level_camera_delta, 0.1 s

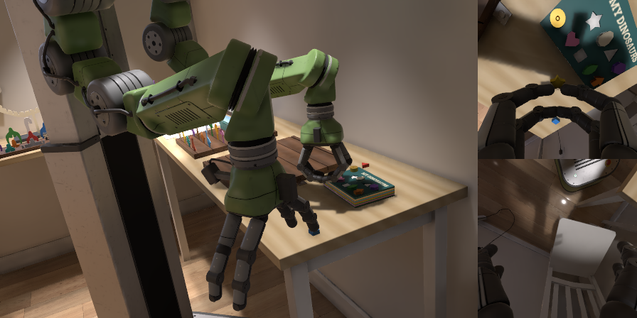R -10 334 503, 0 100 0, 59 0 81, 126, tips 19 -94 133, 18 94 134, -18 95 134, -18 -94 134. L 135 412 914, -5 99 -10, 93 1 -38, 7, tips 19 11 131, 18 -12 131, -18 -5 130, -18 5 130. Base. Camera 454, -5 34 94, 99 16 0

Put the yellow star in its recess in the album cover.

R500500500t500500500i500500500m500499500r500500500 L547500531500476499493t500492495i500513493m500511494r500489493 B500500500
